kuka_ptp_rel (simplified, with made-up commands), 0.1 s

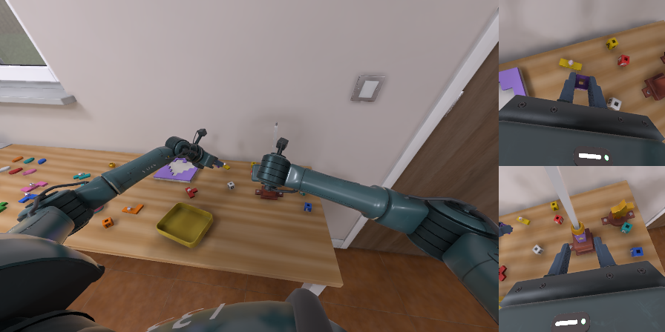R joints 74 7 -83 94 -150 87 77, 538 67 127, 70 8 -70, 13 -99 2, 45. L joints 48 52 -47 83 -112 49 -5, 631 312 72, 65 -30 -70, -41 -91 0, 23. Torso joints 297. Base. Head 16 38. Camera 112 24 498, 76 22 -61, 28 -96 0

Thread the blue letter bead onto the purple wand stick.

R: PTP_REL {A1 0.51, A2 2.12, A3 -2.14, A4 3.77, A5 -0.12, A6 1.13, A7 3.56}
L: PTP_REL {A1 2.15, A2 -0.37, A3 0.27, A4 0.60, A5 2.90, A6 2.89, A7 -3.03}
L: GRIP(20.2)
